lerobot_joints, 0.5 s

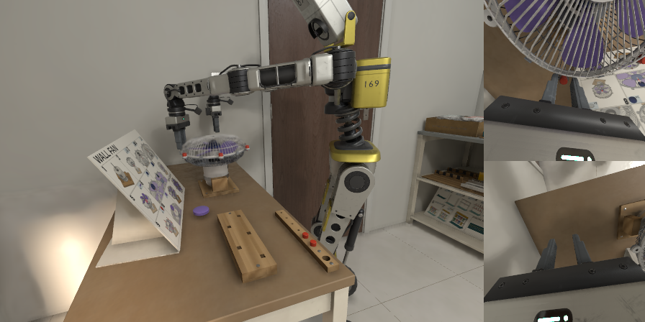R joints 87 5 -87 38 86 -90 -1, 599 -87 197, -1 0 -100, -56 83 0, 32. L joints 86 9 -89 22 88 -87 18, 629 204 180, -1 0 -100, -8 100 0, 25. Torso joints 471. Base. Camera 101 1026 371, 30 -91 -28, -95 -30 -6
{"right_j1.pos": 87.0, "right_j2.pos": 4.6, "right_j3.pos": -86.9, "right_j4.pos": 37.7, "right_j5.pos": 86.0, "right_j6.pos": -89.7, "right_j7.pos": -1.3, "right_grip.pos": 29, "left_j1.pos": 86.2, "left_j2.pos": 9.1, "left_j3.pos": -88.6, "left_j4.pos": 22.3, "left_j5.pos": 87.8, "left_j6.pos": -87.2, "left_j7.pos": 17.6, "left_grip.pos": 22, "t1.pos": 471.3, "forward.pos": 0.0, "left.pos": 0.0, "turn_left.pos": 0.0}

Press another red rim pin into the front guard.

{"right_j1.pos": 86.9, "right_j2.pos": 4.5, "right_j3.pos": -86.9, "right_j4.pos": 37.6, "right_j5.pos": 86.0, "right_j6.pos": -89.7, "right_j7.pos": -1.3, "right_grip.pos": 29, "left_j1.pos": 90.7, "left_j2.pos": 17.0, "left_j3.pos": -91.6, "left_j4.pos": 37.0, "left_j5.pos": 91.4, "left_j6.pos": -90.1, "left_j7.pos": 20.9, "left_grip.pos": 22, "t1.pos": 472.0, "forward.pos": 0.1, "left.pos": -0.1, "turn_left.pos": 0.0}
